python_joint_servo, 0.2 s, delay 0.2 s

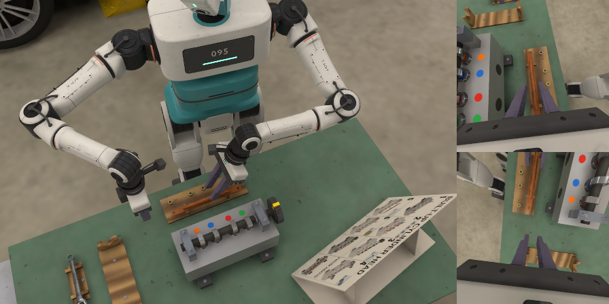R joints 77 63 -76 109 -95 94 -53, 430 -310 149, 0 0 -100, 99 15 0, 22. L joints 64 18 -85 107 -117 66 6, 373 -99 71, 7 -46 -88, -99 -14 0, 33. Torso joints 391. Base. Camera 1039 -197 1342, -52 12 -84, 26 96 -2
right.servo_j([1.346, 1.102, -1.320, 1.909, -1.650, 1.648, -0.927])
right.gripper.move(0.022)
left.servo_j([1.123, 0.320, -1.483, 1.871, -2.042, 1.152, 0.098])
left.gripper.move(0.033)
torso.move(0.391)
base.move(0.000, 0.000, 0.000)

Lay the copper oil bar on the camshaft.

right.servo_j([1.348, 1.097, -1.320, 1.905, -1.650, 1.653, -0.923])
left.servo_j([1.117, 0.313, -1.488, 1.859, -2.043, 1.144, 0.084])
